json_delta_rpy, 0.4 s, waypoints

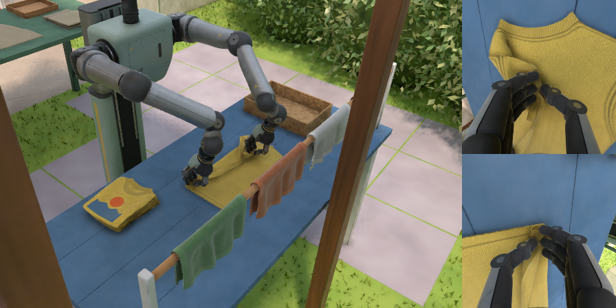R 514 -163 810, -38 0 -92, -92 -1 38, 4, tips 0 -11 145, 23 10 146, 0 10 146, -23 11 147. L 577 144 811, -38 0 -92, 92 1 -38, 4, tips 0 11 145, 23 -9 146, 0 -10 147, -23 -10 147. Base. Camera 1369 -1086 1908, -47 64 -61, 79 61 3

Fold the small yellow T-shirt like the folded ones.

{"right": {"position": {"x": 3.8, "y": 0.7, "z": 0.5}, "rotation": {"roll": 0.2, "pitch": -2.3, "yaw": 0.0}, "grip": 0.13, "thumb": {"thumb_x": 0.0, "thumb_y": -7.6, "thumb_z": 0.1}, "index": {"index_x": 0.0, "index_y": 8.1, "index_z": 0.4}, "middle": {"middle_x": 0.0, "middle_y": 7.8, "middle_z": 0.7}, "ring": {"ring_x": 0.0, "ring_y": 6.8, "ring_z": 0.3}}, "left": {"position": {"x": 4.1, "y": -0.2, "z": 1.3}, "rotation": {"roll": 0.2, "pitch": -2.1, "yaw": 0.0}, "grip": 0.12, "thumb": {"thumb_x": 0.0, "thumb_y": 7.5, "thumb_z": -0.1}, "index": {"index_x": 0.0, "index_y": -7.7, "index_z": 0.1}, "middle": {"middle_x": 0.0, "middle_y": -6.7, "middle_z": 0.3}, "ring": {"ring_x": 0.0, "ring_y": -6.2, "ring_z": 0.0}}, "base": {"forward": 0.1, "left": 0.2, "turn_left": 0.0}}
